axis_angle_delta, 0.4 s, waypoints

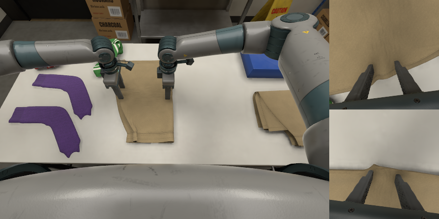R 541 -13 818, 0 0 -100, -100 -1 0, 55. L 542 214 816, 0 0 -100, -100 -1 0, 53. Base. Head 0 63. Camera 118 1 1457, 45 0 -89, 0 -100 0

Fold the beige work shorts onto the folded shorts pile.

right position: -0.1 0.0 -0.4; gripper: 4.5
left position: 0.0 0.1 -0.4; rotation: 0.99 0.11 -0.01 0.4; gripper: 4.3
base: 0.0 0.0 0.0
